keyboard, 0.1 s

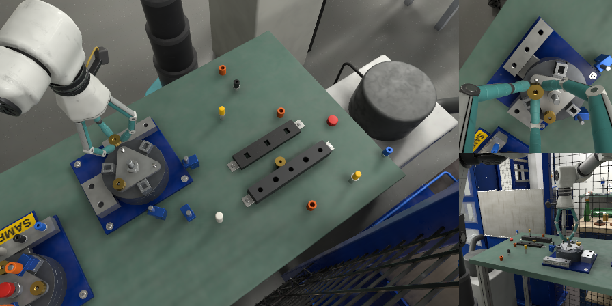R -245 619 306, 0 100 1, 70 1 -72, 20, tips 0 -16 198, 14 9 199, -15 8 199. Base. Camera 742, -1 91 41, 100 1 0

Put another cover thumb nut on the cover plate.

> d1 f6 k1 x15
